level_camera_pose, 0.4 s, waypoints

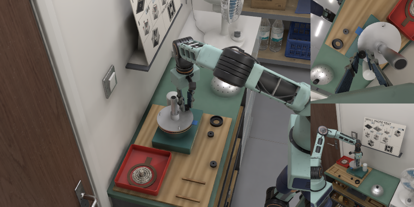R 25 1182 1188, -1 100 -1, -85 -1 -52, 24. Base. Camera 2188, -6 70 71, 100 8 0
R506796547499600499415499448024 B500500500

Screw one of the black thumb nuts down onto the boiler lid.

R506796547500600499415499448036
